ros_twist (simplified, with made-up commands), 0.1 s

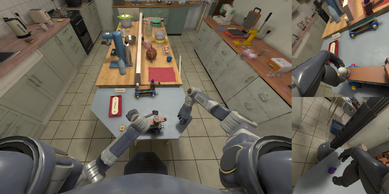R 409 -297 63, 0 0 -100, -91 42 0, 57, tips 15 11 124, 24 83 126, 6 83 126, -10 41 66, -21 39 60. L 368 64 158, -1 0 -100, -87 -49 1, 20, tips 15 -27 124, 24 -62 126, 7 -62 126, -10 -40 66, -21 -39 59. Base. Head 0 54. Camera 106 -1 794, 58 0 -82, 0 -100 0

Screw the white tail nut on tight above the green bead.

right_twist: {linear: {x: 0.000, y: 0.000, z: 0.000}, angular: {x: 0.00, y: 0.00, z: 0.00}}
right_gripper: {position: 0.057}
right_thumb: {thumb_x: 0.000, thumb_y: 0.000, thumb_z: 0.000}
right_index: {index_x: 0.000, index_y: 0.000, index_z: 0.000}
right_middle: {middle_x: 0.000, middle_y: 0.000, middle_z: 0.000}
right_ring: {ring_x: 0.000, ring_y: 0.000, ring_z: 0.000}
right_little: {little_x: 0.000, little_y: 0.000, little_z: 0.000}
left_twist: {linear: {x: 0.000, y: 0.000, z: 0.000}, angular: {x: 0.00, y: 0.00, z: 0.00}}
left_gripper: {position: 0.004}
left_thumb: {thumb_x: 0.009, thumb_y: -0.055, thumb_z: -0.019}
left_index: {index_x: 0.002, index_y: 0.027, index_z: -0.008}
left_middle: {middle_x: -0.010, middle_y: 0.022, middle_z: -0.012}
left_ring: {ring_x: 0.000, ring_y: -0.011, ring_z: -0.020}
left_little: {little_x: -0.002, little_y: 0.000, little_z: -0.021}
cmd_vel: {linear: {x: 0.000, y: 0.000}, angular: {z: 0.00}}
head: {pan: 0.00, tilt: 0.00}
